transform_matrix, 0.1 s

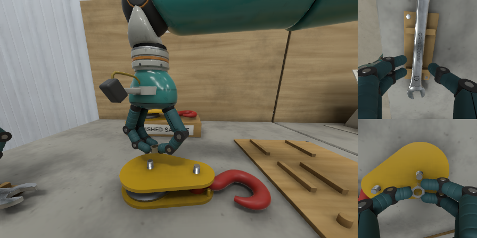R 408 66 56, -1 0 -100, 37 93 -1, 11, tips 0 -16 129, 12 13 130, -12 12 130. L 335 357 45, 0 0 -100, 100 1 0, 34, tips 0 26 145, 12 -25 147, -12 -25 146. Base. Head 4 14. Camera 201 7 175, 97 7 -24, 7 -100 0
right matrix: -0.928 0.372 -0.010 0.408 0.372 0.928 -0.005 0.066 0.007 -0.008 -1.000 0.056; gripper: 0.011; thumb: 0.000 -0.016 0.129; index: 0.012 0.013 0.130; middle: -0.012 0.012 0.130
left matrix: -0.009 1.000 -0.002 0.335 1.000 0.009 -0.002 0.357 -0.002 -0.002 -1.000 0.045; gripper: 0.034; thumb: 0.000 0.026 0.145; index: 0.012 -0.025 0.147; middle: -0.012 -0.025 0.146
base: 0.000 0.000 0.000
head: 0.068 0.245

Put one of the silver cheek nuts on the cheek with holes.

right matrix: -0.948 0.319 -0.009 0.408 0.319 0.948 -0.004 0.071 0.007 -0.007 -1.000 0.051; gripper: 0.000; thumb: 0.000 -0.012 0.127; index: 0.012 0.009 0.129; middle: -0.012 0.009 0.129
left matrix: -0.007 1.000 -0.002 0.335 1.000 0.007 -0.002 0.356 -0.002 -0.002 -1.000 0.045; index: 0.012 -0.025 0.146
head: 0.067 0.245
